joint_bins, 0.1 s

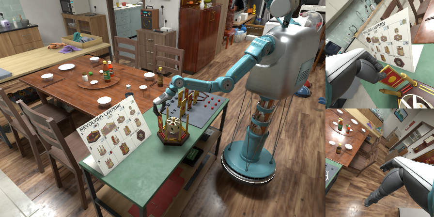R joints 121 21 -60 83 77 -115 57, 460 -109 691, 0 0 -100, 100 0 0, 96, tips 15 -12 123, 21 106 124, 4 106 125. L joints 10 48 51 60 9 -66 21, 260 827 221, 1 5 -100, -23 -97 -5, 0, tips 15 -36 124, 21 -51 126, 4 -52 125. Torso joints 404. Base. Camera -550 1433 927, 65 -51 -55, -62 -79 0

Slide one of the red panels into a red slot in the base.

128 128 128 128 128 128 128 255 128 128 128 128 128 128 128 128 128 127 125 128 126 127 133 129 1 128 128 128 128 128 128 128 128 128 128 128 128 128
